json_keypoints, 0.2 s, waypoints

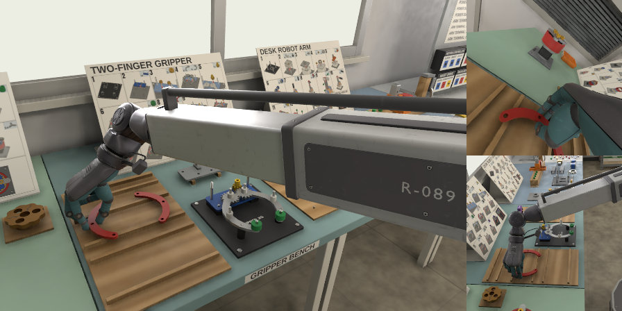R 731 352 20, -1 0 -100, 4 100 0, 12, tips 15 35 121, 23 62 123, 6 61 122, -9 30 75, -17 32 67. Base. Camera 83 401 510, 75 -45 -48, -49 -87 5
{"arm": {"points": [732.3, 351.4, 139.9, 730.8, 335.6, 19.8, 732.2, 367.4, 19.9], "thumb": [15.4, 35.0, 120.8], "index": [23.3, 62.4, 122.5], "middle": [6.4, 61.4, 122.0], "ring": [-8.5, 30.4, 75.3], "little": [-17.5, 31.5, 66.6]}, "base": [0.0, 0.0, 0.000]}

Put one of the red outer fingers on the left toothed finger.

{"arm": {"points": [732.3, 350.8, 148.4, 731.0, 340.9, 28.4, 731.9, 360.9, 28.4], "thumb": [16.3, 44.5, 118.1], "index": [22.4, 56.5, 121.8], "middle": [6.3, 55.6, 121.0], "ring": [-8.5, 29.4, 71.3], "little": [-15.5, 31.5, 62.6]}, "base": [0.1, -0.1, 0.000]}
